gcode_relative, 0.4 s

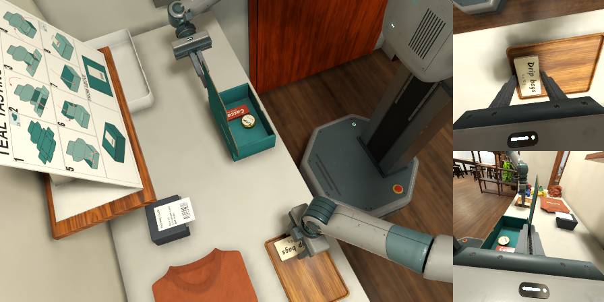R 662 -219 992, -2 94 -34, 100 3 0, 6. L 598 333 827, 14 0 -99, -1 100 0, 68. Base. Camera 805 488 1887, -11 -45 -89, -93 36 -7

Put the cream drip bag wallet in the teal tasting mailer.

T1 G91 G1 X0.0 Y0.0 Z0.0 A0.0 B0.0 C0.0 S0.0
T2 G91 G1 X-0.2 Y-0.2 Z0.2 A0.0 B0.0 C0.0 S61.8
